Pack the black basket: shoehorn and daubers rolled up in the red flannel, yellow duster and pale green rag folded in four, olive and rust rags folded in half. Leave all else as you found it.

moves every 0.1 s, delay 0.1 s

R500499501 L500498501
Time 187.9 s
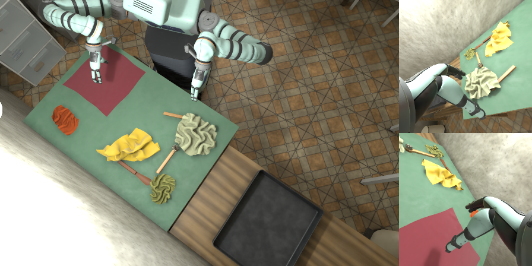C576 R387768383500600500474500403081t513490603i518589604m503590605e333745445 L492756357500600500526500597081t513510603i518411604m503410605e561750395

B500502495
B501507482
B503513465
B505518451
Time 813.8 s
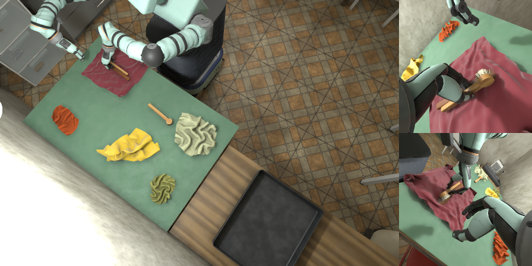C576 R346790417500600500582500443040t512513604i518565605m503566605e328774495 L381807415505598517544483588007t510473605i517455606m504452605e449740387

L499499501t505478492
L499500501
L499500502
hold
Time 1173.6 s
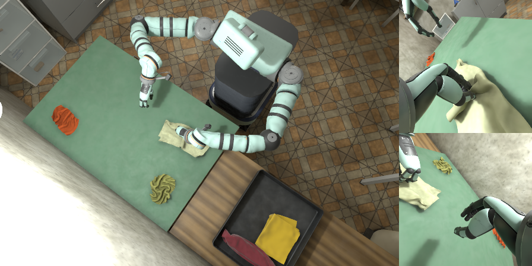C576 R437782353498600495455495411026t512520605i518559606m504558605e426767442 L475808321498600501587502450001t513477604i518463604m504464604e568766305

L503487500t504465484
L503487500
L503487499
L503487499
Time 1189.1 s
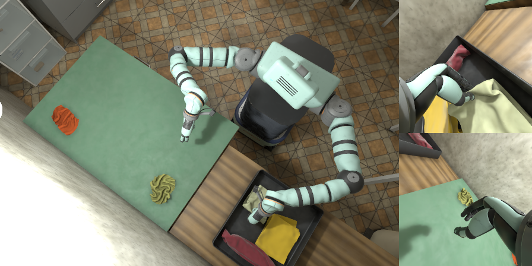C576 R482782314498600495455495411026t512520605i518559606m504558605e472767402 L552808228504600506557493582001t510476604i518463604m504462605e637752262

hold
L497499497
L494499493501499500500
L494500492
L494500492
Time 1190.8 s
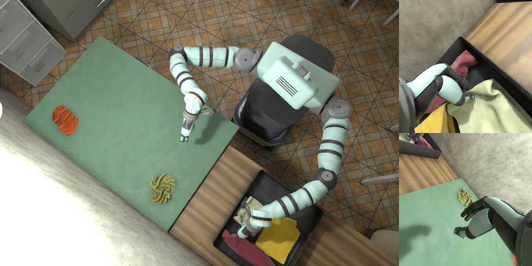C576 R482782314497600495455495411026t512520605i518559606m504558605e472767403 L540811214507599512554486583001t510476604i518463604m504462605e616761265

hold
hold
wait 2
L502498502
hold
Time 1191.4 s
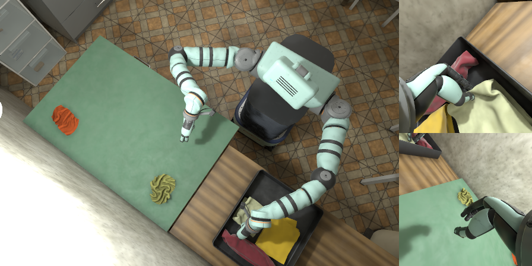C576 R482782314498600495455495411026t512520605i518559606m504558605e472767403 L540811214507599511554487583001t510476604i518463604m504462605e616760265

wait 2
Lt506468486i497516490m501509494
Lt505481494i499502498m500497498
Lt503498500i500485502m500484500
Lt503505501i500480502m500482501
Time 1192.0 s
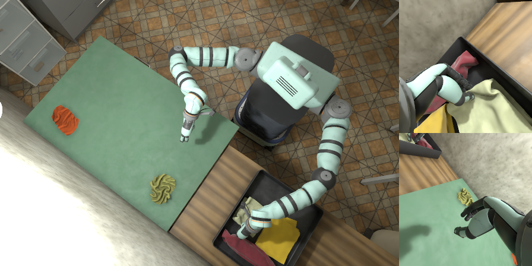C576 R482782314498600495455495411026t512520605i518559606m504558605e472767403 L540811214507599511554487583004t510473603i518458605m503456605e616760265

Lt503508501i500481500m500483500
Lt501507501m500491500
Lt500502500i500496500m500497500
hold
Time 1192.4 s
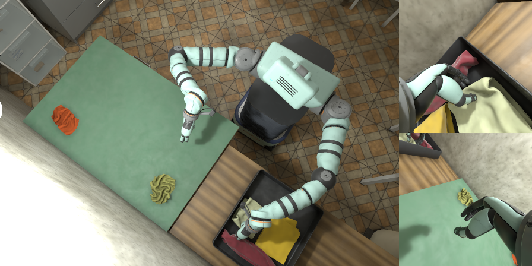C576 R482782314498600495455495411026t512520605i518559606m504558605e472767403 L540811214507599511554487583027t513480604i518440605m503441605e616760265

hold
Li500501500
hold
hold
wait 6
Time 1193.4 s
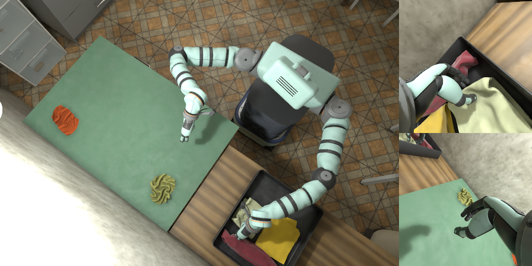C576 R482782314498600495455495411026t512520605i518559606m504558605e472767403 L540811214507599511554487583026t513480604i518441605m503441605e616760265

hold
hold
L503489502499500500500
L504480503498500501500
L508478503498502502500e509488500
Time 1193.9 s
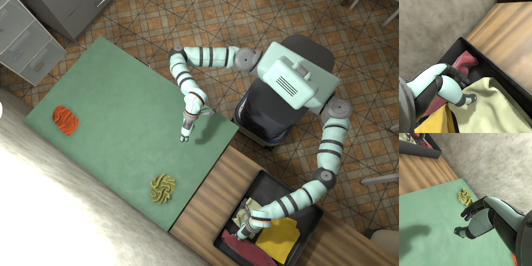C576 R482782313498600495455495411026t512520605i518559606m504558605e472767403 L541808214507599510554488583026t513480604i518441605m503441605e617758265

L512480503498504502500e513489498
L516482504498506502500
L518484503498507501500
L519485503499508501500
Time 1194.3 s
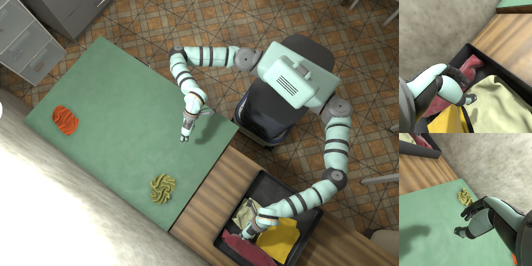C576 R482782314498600495455495411026t512520605i518559606m504558605e472767403 L546801215504600506560492580026t513480604i518441605m503441605e627753263

L520486503499508502500
L520486503499508502500
L519486503499508501500
L519487503499507501500
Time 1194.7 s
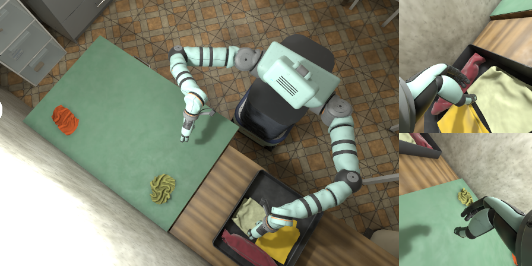C576 R483782314498600495455495411026t512520605i518559606m504558605e472767403 L554795216503600504569496572026t513480604i518441605m503441605e639751262

L520487503499507501500
L520486503499508501500
L519486503499508501500
L518487503499507501500
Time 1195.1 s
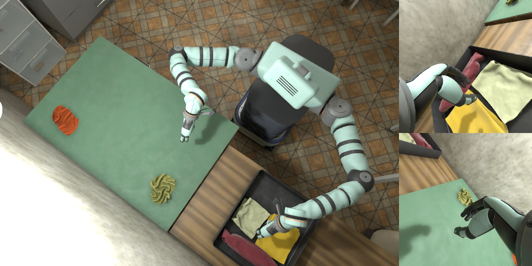C576 R483782313498600495455495411026t512520605i518559606m504558605e472767403 L562789217501600501577499563026t513480604i518441605m503441605e648750262

L517489503499506501500
L511493502500504501500
hold
hold
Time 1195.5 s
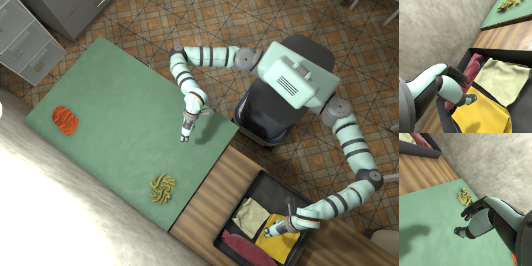C576 R483782314497600495455495411026t512520605i518559606m504558605e472767403 L568786217500600500582500557026t513480604i518441605m503441605e653750263

hold
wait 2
L500498501
hold
L500498501
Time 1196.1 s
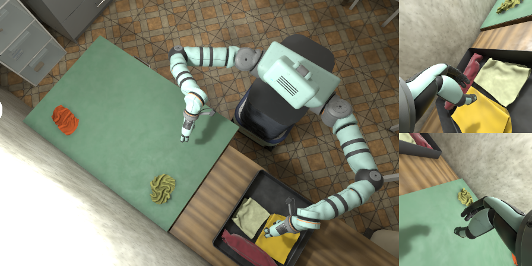C576 R483782313497600495455495411026t512520605i518559606m504558605e472767403 L567786217500600500582500557026t513480604i518441605m503441605e653750263

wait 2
L496503506t500498500i500503500m500503500
L490509510500499500500t500496500i500505500m500505500
L488511512t500496500i500505500m500506500
L489511512t500496500i500505500m500506500
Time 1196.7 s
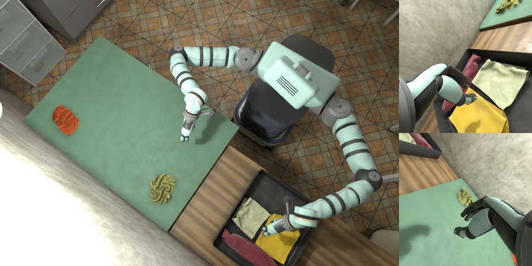C576 R483782313497600495455495411026t512520605i518559606m504558605e472767403 L564789220500600500581500558020t513478604i518445605m503444606e651751263

L489511513500499500500t500496500i500505500m500506500
L489511513i500505500m500506500
L489511512500499500500t500496500i500505500m500506500
L489511512t500496500i500506500m500506500
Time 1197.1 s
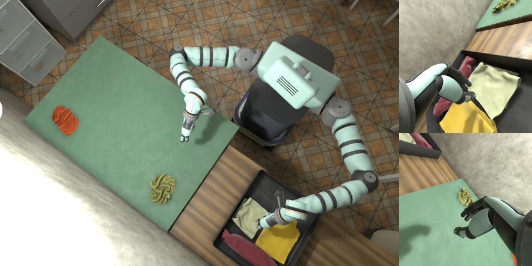C576 R483782313497600495455495411026t512520605i518559606m504558605e472767403 L559795225500600500581500559010t513473604i518450605m503452606e648752262

L489512511500499500500t500496500i500506500m500506500e488501499
L489512509t500496500i500506499
L489513507500499501500t500496500
L490515505500498501500t500496500i500502500
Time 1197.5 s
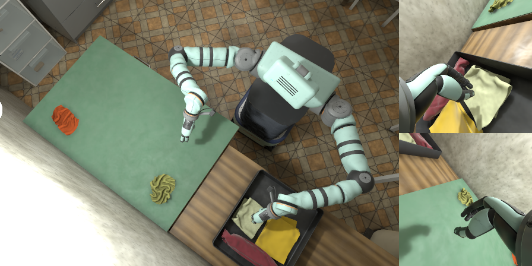C576 R483782314497600495455495411026t512520605i518559606m504558605e472767403 L554801229500600500580500560000t513469604i518457605m503458606e644753262

L491515504t500495500
L492514503500498500500t500498500
L494511502t501491497i499507497m500503498
L495508502t502483492i499513494m501506496
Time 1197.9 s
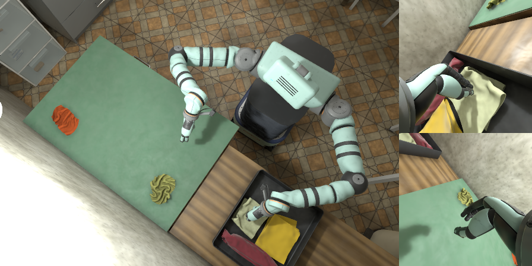C576 R482782313497600495455495411026t512520605i518559606m504558605e472767403 L549808230500600501578500563000t513466605i518457606m503458606e640756261

L498504502t503477488i498516492m501507495
Lt502485494i497510496m500504498
Lt503479489i495513493m500510496
Lt505474484i496520488m501512494
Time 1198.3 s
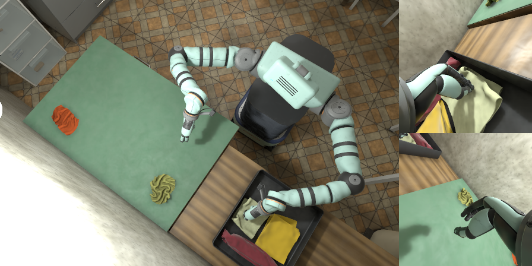C576 R483782314497600495455495411026t512520605i518559606m504558605e472767403 L548810231500600500578500563000t511461602i517459605m504460604e640756261

Lt506473483i498522487
Li498519489m501512493
L499499499
L496499497t506475484
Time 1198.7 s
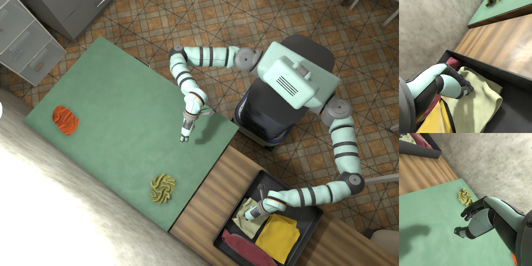C576 R482782314498600495455495411026t512520605i518559606m504558605e472767403 L548810231500600500578500563000t511459602i517463604m503461605e639757261

L494499496499499500500t504484491i499511494m501505496
L494499495t505476486i498516490m501511494
L494499495t506474484i498518489m501512494
L494499495i498518489
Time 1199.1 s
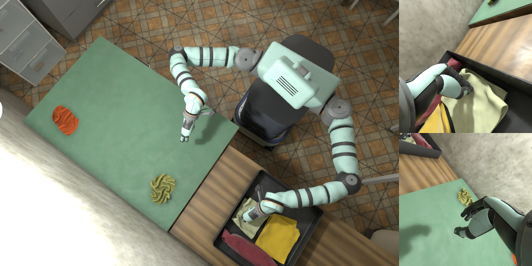C576 R482782314498600495455495411026t512520605i518559606m504558605e472767403 L545810228500600500577500563000t511460602i517463603m504461605e636758261

L493499496m501512493
L493499496500499500500
L494499495
L494499495
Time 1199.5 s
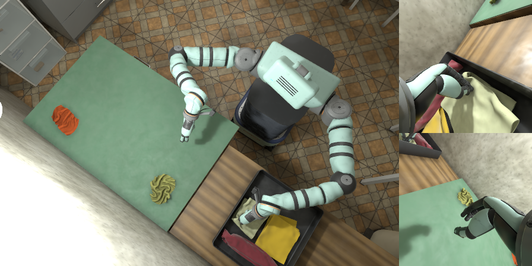C576 R482782314497600495455495411026t512520605i518559606m504558605e472767403 L542811226500600500577500564000t511459602i518463604m503462605e631759261

L494499495
L494499495
L494499495
L494500496500499501500
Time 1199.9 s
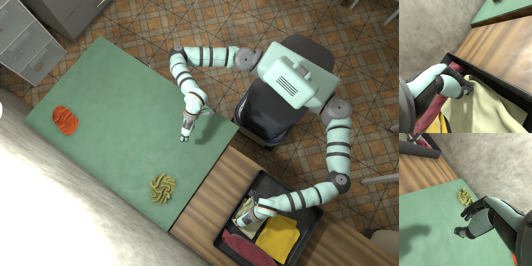C576 R482782314497600495455495411026t512520605i518559606m504558605e472767403 L539811223500600500577500564000t511459602i518463604m503462605e627760262

L494500496
L494500495499499500500
L495500495
L494500496500499500500
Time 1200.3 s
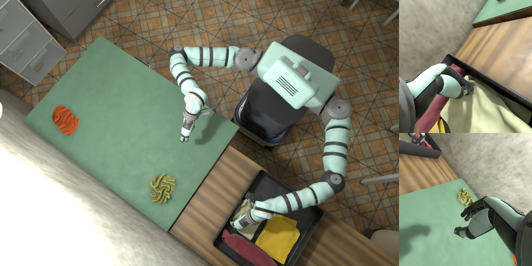C576 R482782314497600495455495411026t512520605i518559606m504558605e472767403 L536812221500600500576500565000t511459602i518463604m503462605e623762262

L496500497
L499499499
hold
hold
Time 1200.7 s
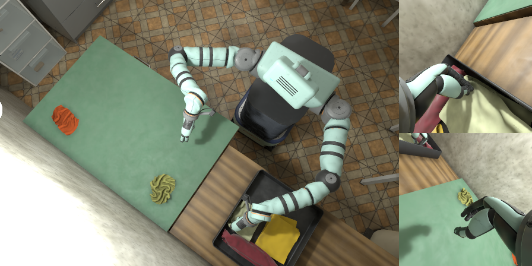C576 R482782314498600495455495411026t512520605i518559606m504558605e472767403 L534812219500600500575500566000t511459602i518463604m503462605e621763263

hold
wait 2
L502488501
L504478502
L507475503
